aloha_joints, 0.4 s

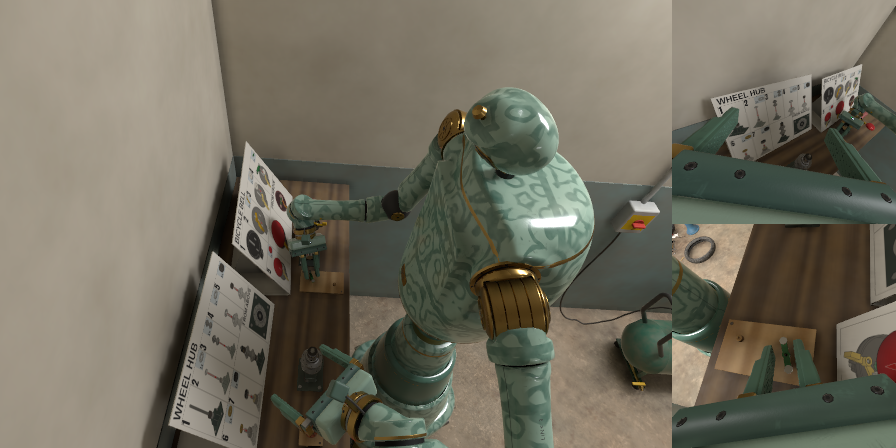R joints 17 4 -2 71 85 -123 115, 380 -137 40, -21 61 -77, 94 34 1, 25. L joints -17 56 39 131 -105 73 -40, 385 333 433, 68 -58 -44, -65 -76 0, 110. Torso joints 508. Base. Camera 383 608 1177, -5 -64 -76, -100 -1 8
[-0.304, 0.974, 0.678, 2.291, -1.837, 1.269, -0.703, 1.00, 0.289, 0.070, -0.031, 1.247, 1.483, -2.145, 2.001, 0.23, 0.508, 0.000, 0.000, 0.000]

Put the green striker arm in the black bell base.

[-0.304, 0.974, 0.678, 2.291, -1.837, 1.269, -0.703, 1.00, 0.286, 0.070, -0.032, 1.247, 1.479, -2.140, 1.998, 0.00, 0.508, 0.000, 0.000, 0.000]
